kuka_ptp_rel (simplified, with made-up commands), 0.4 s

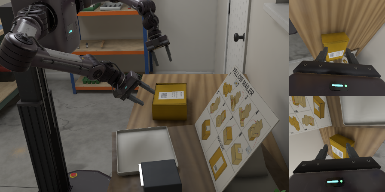R joints 86 77 -122 132 -7 -35 11, 473 -187 153, 71 28 -65, -67 -2 -74, 60. L joints 89 62 -100 111 -49 -1 43, 519 165 176, 32 -41 -85, 94 2 34, 60. Torso joints 832. Base. Camera 640 -1331 728, -14 89 -44, 99 12 -5

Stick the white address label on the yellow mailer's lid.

END
